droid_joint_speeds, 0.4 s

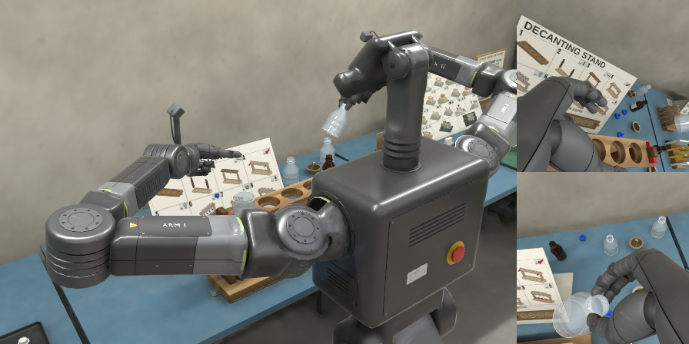R joints 124 73 -107 95 -75 65 -119, 500 -342 388, 4 65 -76, 89 -37 -27, 17, tips 16 31 124, 24 63 125, 6 62 125, -10 42 56, -22 42 51. L joints 126 71 -118 126 105 -21 89, 417 114 400, -4 -95 -29, -96 -4 28, 78, tips 15 -1 125, 24 -93 125, 7 -93 125, -10 -40 66, -21 -39 60. Torso joints 339. Base. Camera -555 648 910, 75 -48 -45, -56 -83 -4

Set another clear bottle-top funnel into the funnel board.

[-0.02, 0.06, 0.09, 0.49, 0.24, -0.42, 0.55, 0.98, 0.000, 0.000, 0.000, 0.000, 0.000, 0.000, 0.000, 0.000, 0.000, 0.000, 0.000, 0.000, 0.000, 0.000, 0.000, -0.17, -0.08, 0.05, 0.15, -0.98, 0.41, 1.34, 0.19, 0.000, 0.000, 0.000, 0.000, 0.000, 0.000, 0.000, 0.000, 0.000, 0.000, 0.000, 0.000, 0.000, 0.000, 0.000, -0.002, 0.000, 0.000, 0.000]
